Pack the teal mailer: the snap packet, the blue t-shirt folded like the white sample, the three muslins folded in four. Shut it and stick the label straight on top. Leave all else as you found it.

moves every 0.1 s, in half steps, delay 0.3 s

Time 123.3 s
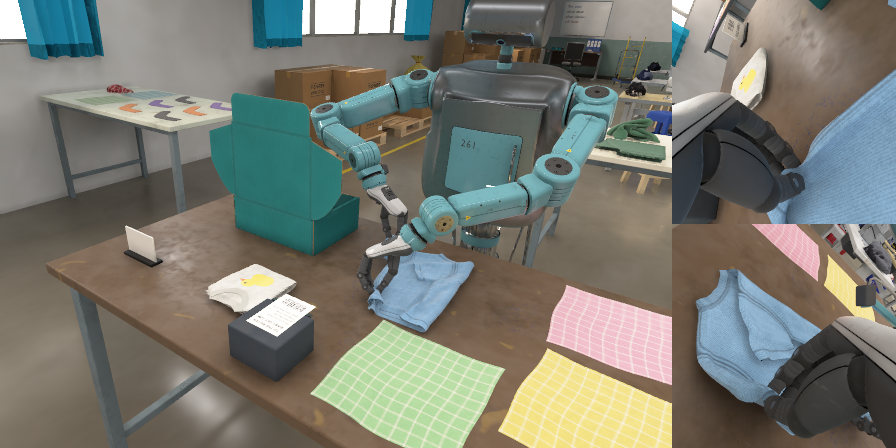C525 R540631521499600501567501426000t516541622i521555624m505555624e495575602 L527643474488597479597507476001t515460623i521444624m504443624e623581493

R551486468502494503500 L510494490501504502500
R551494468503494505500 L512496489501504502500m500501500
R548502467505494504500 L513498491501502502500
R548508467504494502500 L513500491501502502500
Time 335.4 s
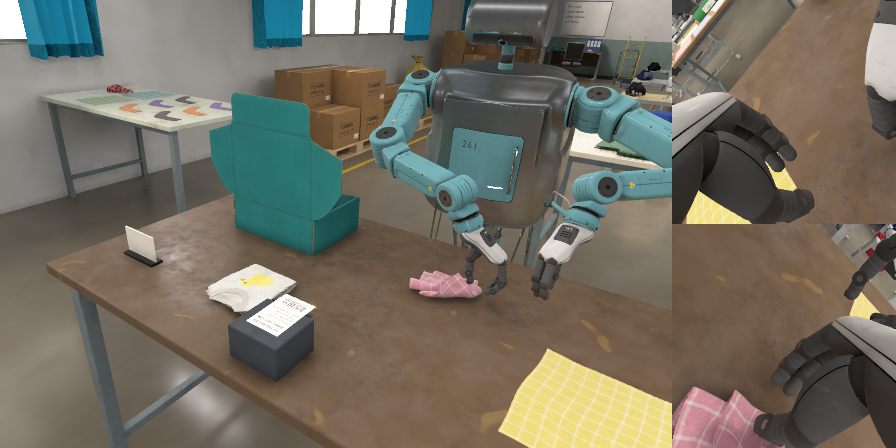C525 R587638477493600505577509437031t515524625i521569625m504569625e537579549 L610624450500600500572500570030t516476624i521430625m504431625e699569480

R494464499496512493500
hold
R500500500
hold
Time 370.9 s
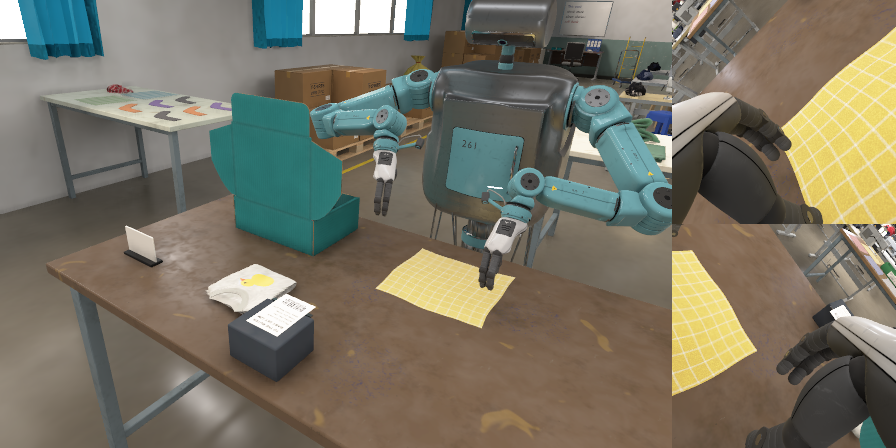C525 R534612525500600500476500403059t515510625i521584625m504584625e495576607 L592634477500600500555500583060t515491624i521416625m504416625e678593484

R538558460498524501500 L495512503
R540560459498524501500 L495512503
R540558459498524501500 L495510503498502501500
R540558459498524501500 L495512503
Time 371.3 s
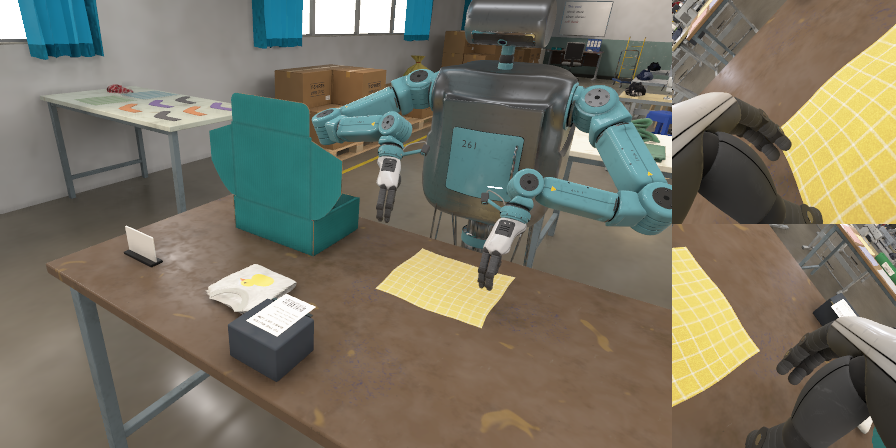C525 R537617522500600500469500405059t515510625i521584625m504584625e498580601 L591635478500600499556500583060t515491624i521416625m504416625e678593484

R540558459498524501500e550538445 L495512503497502499500
R536556461498524501500 L495512503
R528550469 L497518502
R518544480500504500500 L500526500
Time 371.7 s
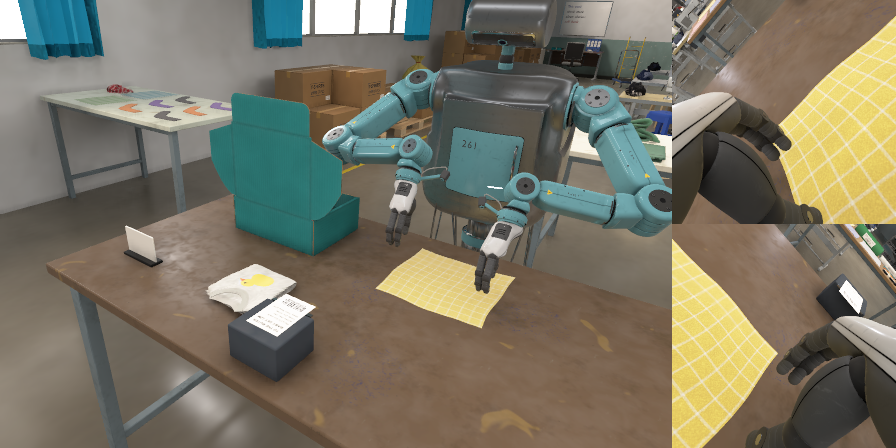C525 R545630513500600499452499412059t515510625i521584625m504584625e507591588 L590638478500600498557502582060t515491624i521416625m504416625e677595485

R512540485 L500528500
R508538487 L500528500
R506526491 L500520500
R502514496 L500510500
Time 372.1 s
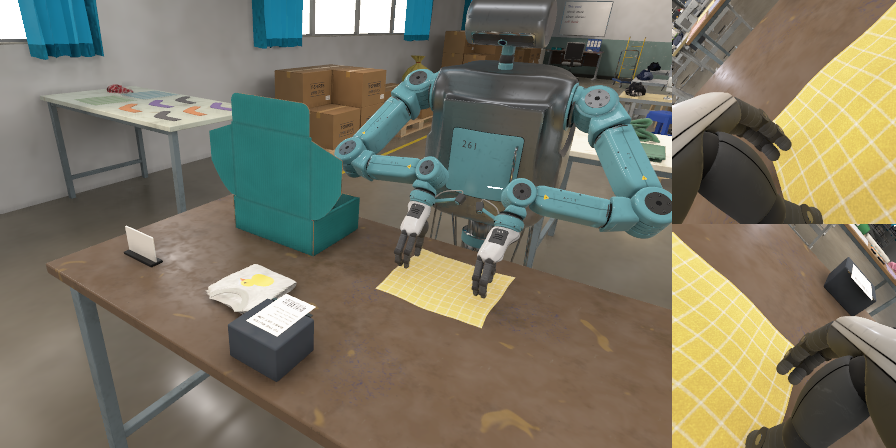C525 R551640506499600499443499418059t515510625i521584625m504584625e516597581 L590642479500600497557502582060t515491624i521416625m504416625e676596486

R500506500 L500506500
R501504502 L500506500
R500504500
hold
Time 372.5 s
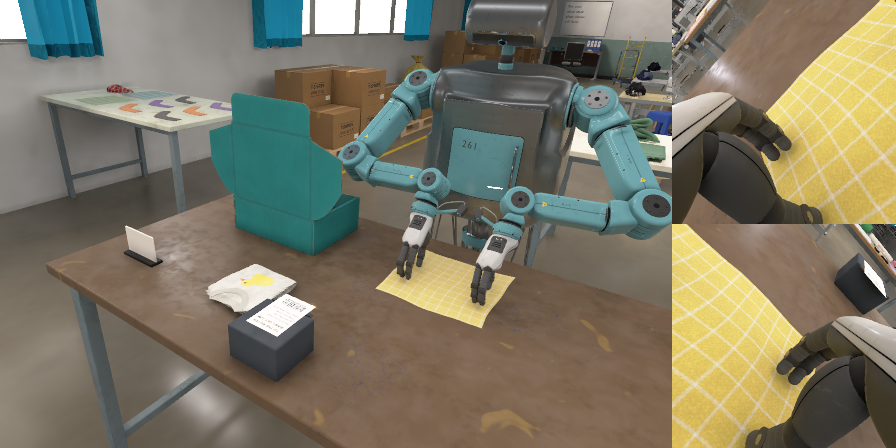C525 R553646504499600499443499418059t515510625i521584625m504584625e518600580 L590646479500600497557502582060t515491624i521416625m504416625e677598487

hold
Rt500504500i500497500m500497500 Lt500496500i500503500m500503500
Rt500507500i500495500m500495500 Lt500494500i500506500m500505500
Rt500506500i500495500 Lm500505500
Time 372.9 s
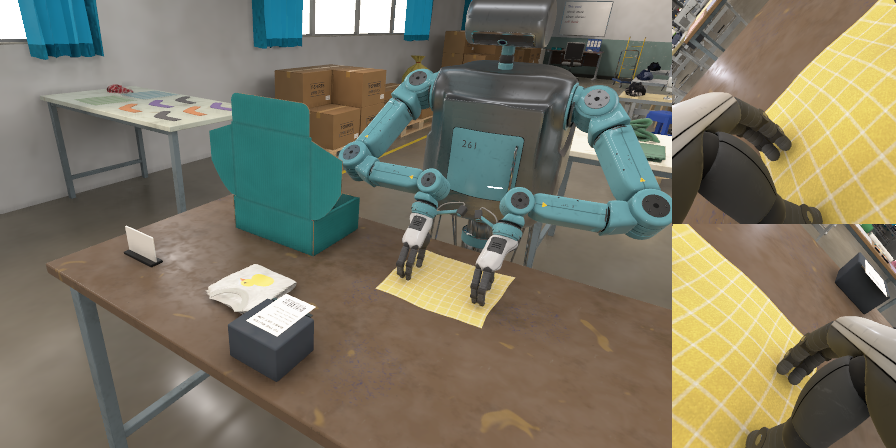C525 R553646504499600499443499418059t515510624i521584625m504584625e518600580 L590646479500600498557502582060t515491624i521416625m504416625e677598487

Ri500495500m500495500 L500504500t500495500i500505500m500505500
Rt500504500i500495500m500495500 Lt500495500i500505500m500505500
Rt501504500i500495500 Li500505500m500505500
Rt501504500i500496500m500496500 Li500504500m500505500
Rt501505500i500496500m500496500 Lt501495500i500504500m500505500
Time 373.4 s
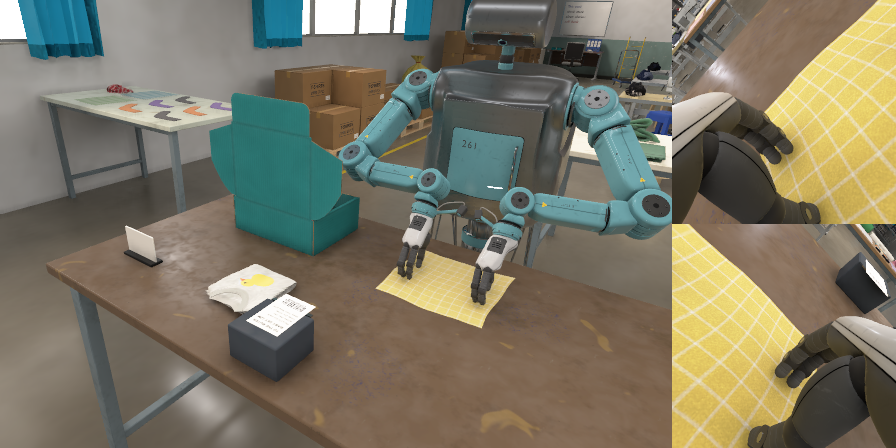C525 R553646504499600499443499418051t515513625i521579625m504579625e518600580 L590646479500600498557502582051t514487624i521422625m504421625e677598487

Ri500496500m500496500 Lt501495500i500504500m500505500
Rt500505500i500496500m500496500 Lt501495500i500504500m500505500
Rt500505500i500496500m500496500 Lt501495500i500504500m500505500
Rt500505500i500496500m500496500 Lt500495500i500504500m500505500
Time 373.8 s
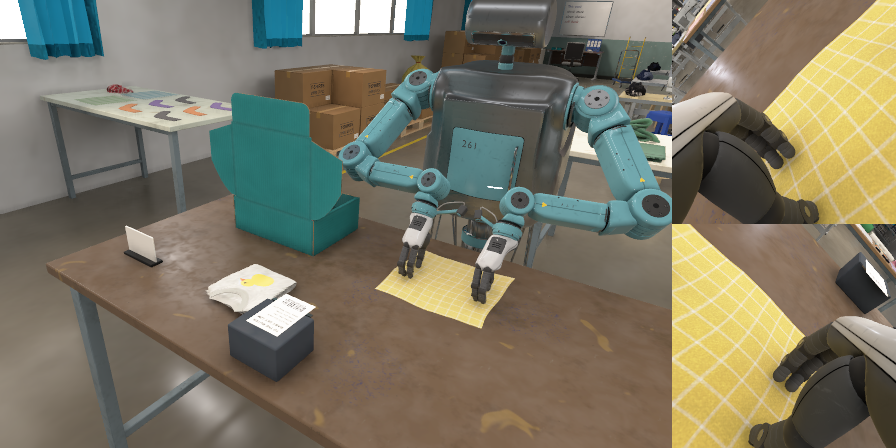C525 R553646504499600499443499418043t515515625i521573625m504574625e518600580 L590646479500600498557502582043t514485624i521427625m504427625e677598487

R498504501t500506499i500496500m500496500 Lt500495500i500504500m500505500
Rt500506499i500496500m500496500 Lt500494500i500504500m500505500
Rt500506500i500496500m500496500 Lt501494500i500504500m500505500
Ri500496500m500496500 Lt501494500i500504500m500505500
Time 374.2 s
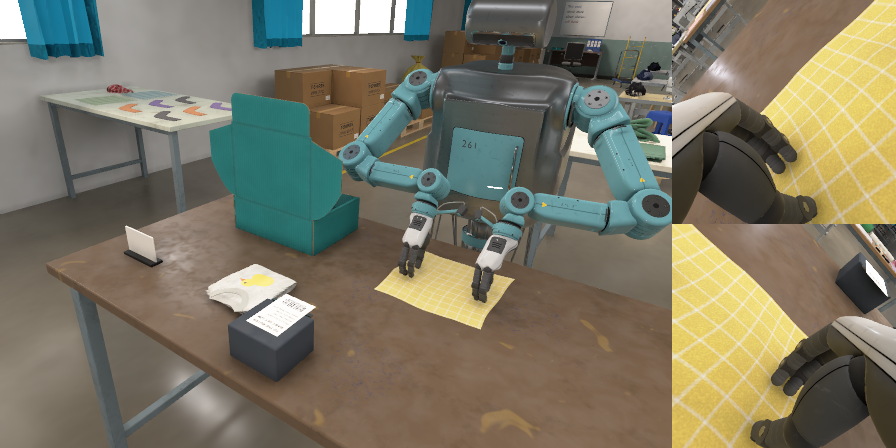C525 R553646504499600499443499418035t515518625i521568625m504569625e518600580 L590646479500600498557502582033t515481624i521432625m504433625e677598487

Rt500504500i500496500m500496500 Lt501494500i500504500m500505500
Rt500505500i500496500m500496500 Lt500494500i500504500m500505500
Rt500506500i500496500m500496500 Lt500493500i500504500m500505500
Ri500495500m500496500 Lt500493500i500504500m500505500
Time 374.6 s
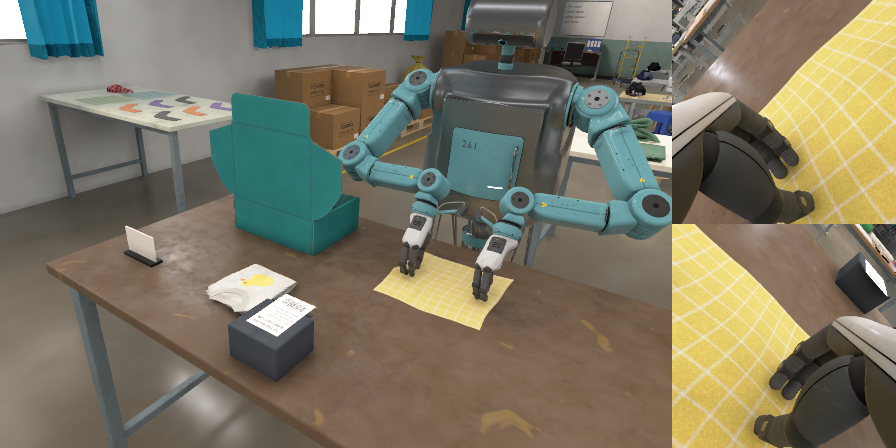C525 R553646504499600499443499418025t515523624i521563625m504564625e518600581 L590646479500600498557502582023t515477625i521437625m504440625e677598487

Rt501506500i500495500m500496500 Lt500493500i500504500m500506500
Rt501506500i500495500m500496500 Lt500493499i500505500m500506499
Rt500506500i500495500m500495500 Lt500493499i500505500m500506499
Rt500506500i500495500m500495500 Lt500494500i500505500m500504500
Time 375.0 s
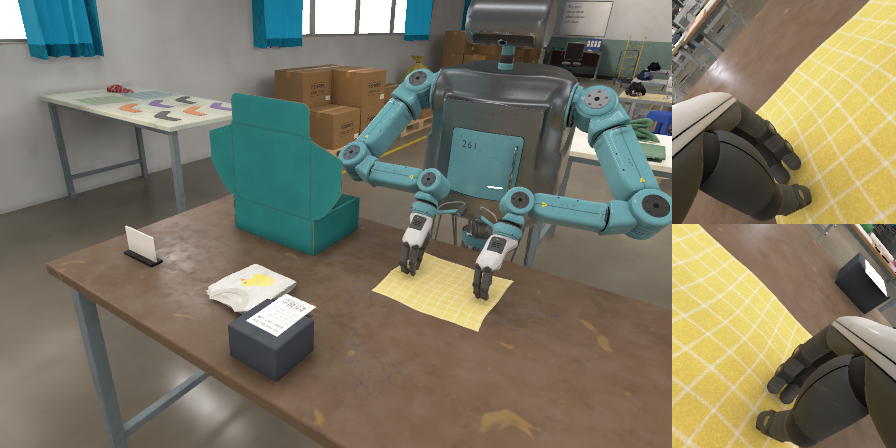C525 R553646504499600499443499418016t515528625i521559625m504559625e518600581 L590646479500600498557502582012t515471625i521442625m504446626e677598487

Rt500506500i500495500m500495500 Lt500495500i500505500
Rt500507500i500494499m500495500 Lt501495500i500505499
Rt500507500m500495500 Lt501494500i500505499
Rt500507499m500496500 Lt500494500
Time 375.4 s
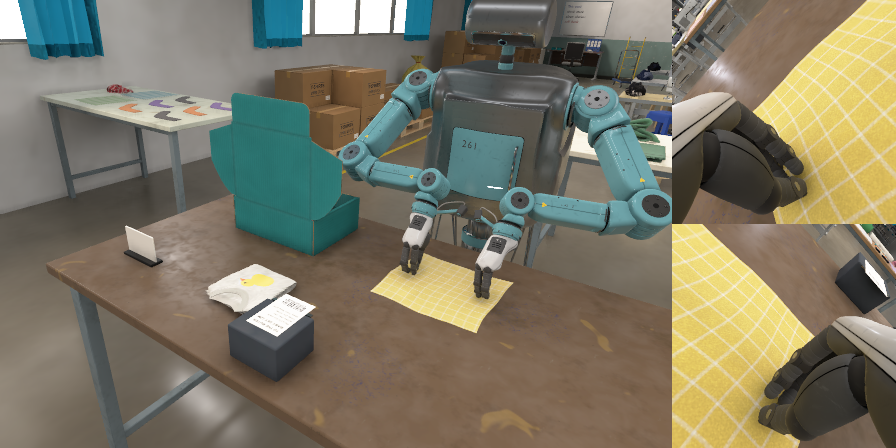C525 R553646504499600499443499418005t515533625i521553626m504554625e518600581 L590646479500600497557502582000t515464624i521447626m504452625e677598487

Rt500509499 Lt500492499
Li500501500
Rt500508499 Lt501491497i499505498m500503498
Rt501508498i499496499m500498499 Lt502485494i498510496m501505497
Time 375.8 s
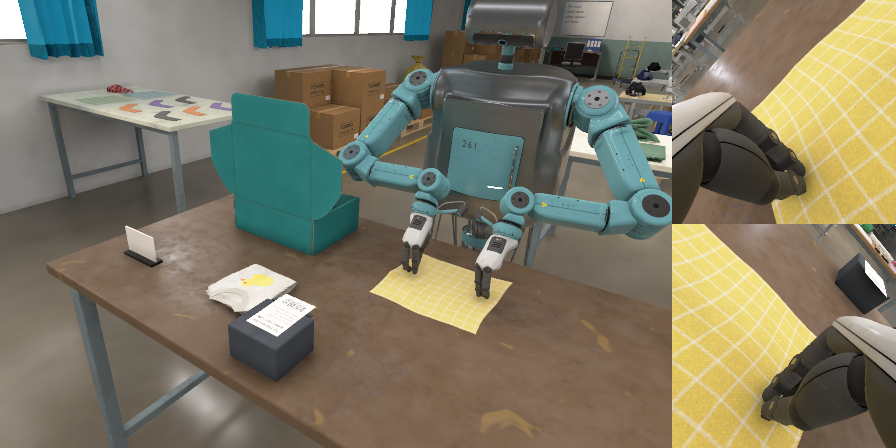C525 R553646504499600499443499418000t515538625i521549625m504548625e518600581 L590646479500600497557502582000t515461626i521450625m504453626e677598487

Rt502513495i499492497m500495498 Lt502481492i498512495m501507496
Rt502519492i498488495m501494497 Lm501506497
Rt502519492i499487495m501494497
Ri499488495
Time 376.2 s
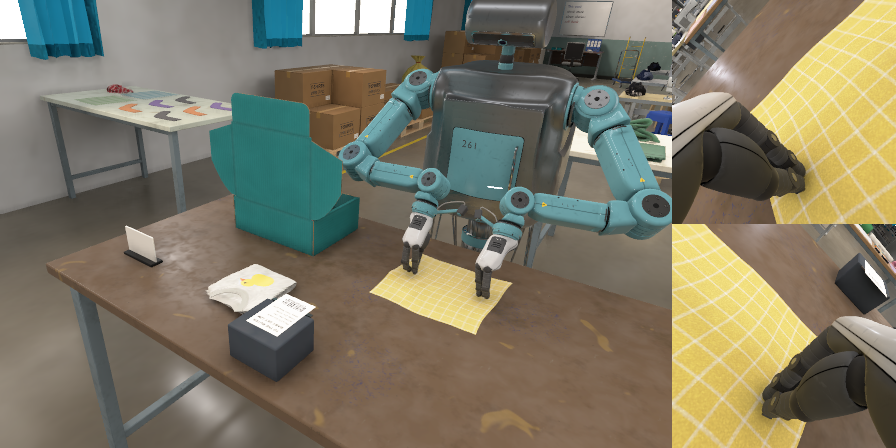C525 R553646504499600499443499418000t514540626i521550625m504548626e518600581 L590646479500600497557502582000t514459625i521451625m504453625e677598487

hold
Lt501498500i501498501m500496500
hold
Lt501498499i501497500
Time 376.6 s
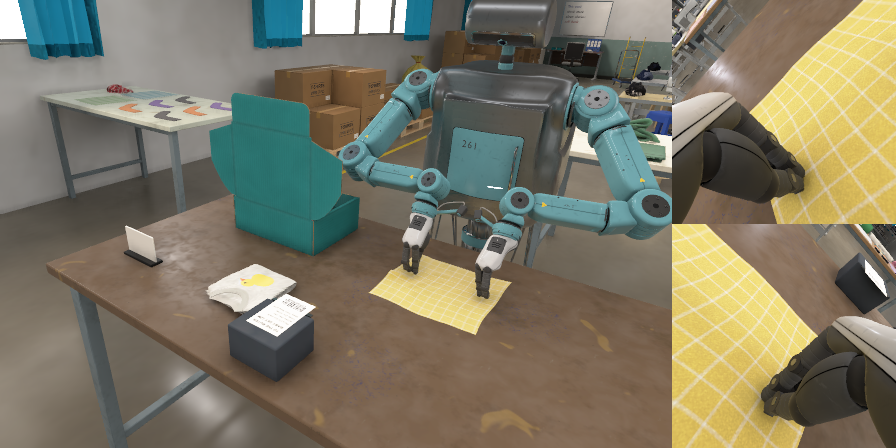C525 R553646504499600499443499418000t514542625i523547625m504547625e518600581 L590646479500600497557502582000t514459625i520452625m504453625e677598487

Lt501497499i500500499
Lt501494498i500502499m500501500
Lt501490496i500504498m500503498
Lt501492497i500502499m500502499
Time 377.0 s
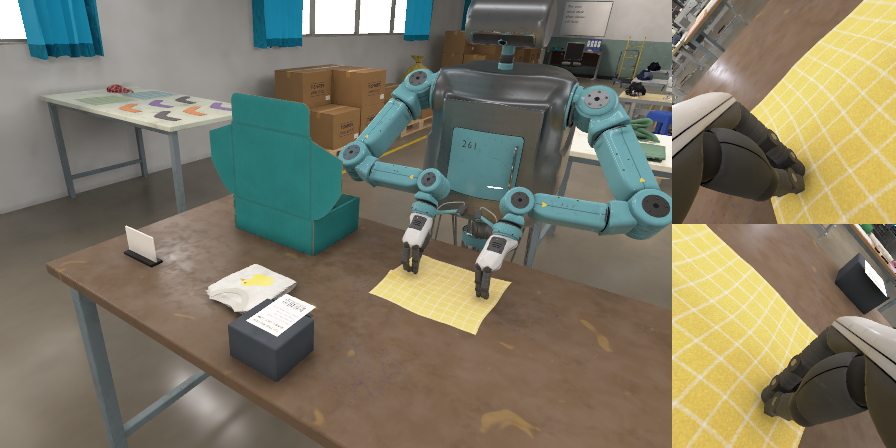C525 R553646504499600499443499418000t514542625i522547625m504547625e518600581 L590646479500600497557502582000t514459625i521449626m504450625e677598487

Lt501496499i500499500m500501500
Lt501497499i500498500m500500501
Lt501498499i500497500
hold
Lt502486495i500507497m500507497
Lt502482494i499510496m500509497
Lt502482493
hold
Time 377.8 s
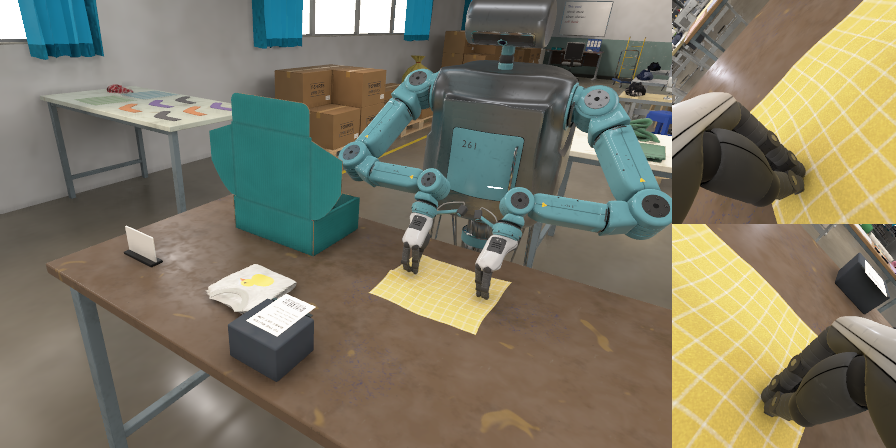C525 R553646504499600499443499418000t514542625i522547625m504547625e518600581 L590646479500600497557502582000t514460624i521451625m504450626e677598487

Lm502505497
Lt504482494i498508496
hold
hold
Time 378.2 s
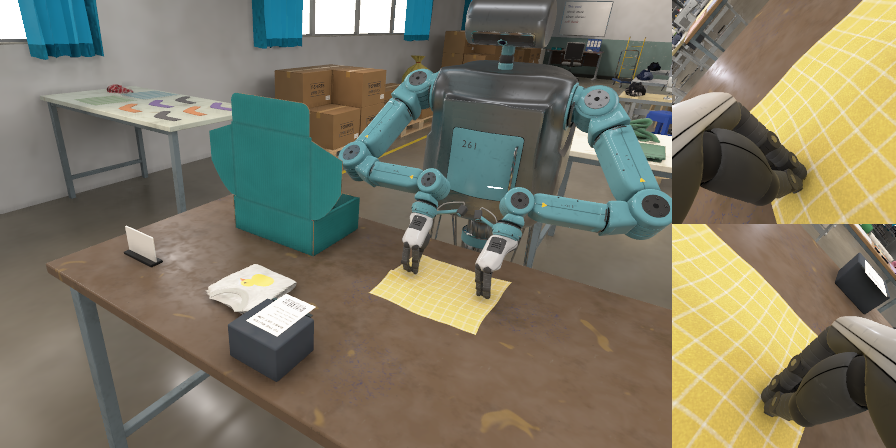C525 R553646504499600499443499418000t514542625i522547625m504547625e518600581 L590646479500600497557502582000t513458624i522454624m503454625e677598487

R497494499502500499500 L500492500499500496500e493492493
R497484499t503517493i498491496m500495497 L500482500498500494500t503484494e488488489
R498484497502500499500t502505497i499501500m499506500 L496484498t502496498i499500500m499495500
R498494497t501482501i501520503m499527504 L496494498t501519501i500481503m499475502
